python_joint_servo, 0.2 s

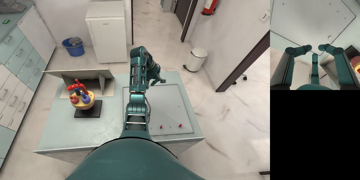R joints 7 41 80 -40 -107 -117, 574 -130 1107, 1 2 -100, -4 100 2, 23, tips 0 -20 152, 17 10 152, -17 10 152. Torso joints 837. Base. Head -5 54. Camera 103 -6 1721, 58 -5 -81, -9 -100 0
arm.servo_j([0.130, 0.714, 1.394, -0.705, -1.876, -2.037])
arm.gripper.move(0.023)
arm.move_thumb(0.000, -0.020, 0.152)
arm.move_index(0.017, 0.010, 0.152)
arm.move_middle(-0.017, 0.010, 0.152)
torso.move(0.837)
base.move(0.000, 0.000, 0.000)
head.move(-0.086, 0.951)

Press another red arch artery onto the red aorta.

arm.servo_j([0.239, 0.643, 1.442, -0.703, -1.843, -2.040])
arm.move_index(0.018, 0.010, 0.152)
arm.move_middle(-0.017, 0.009, 0.152)
head.move(-0.083, 0.951)
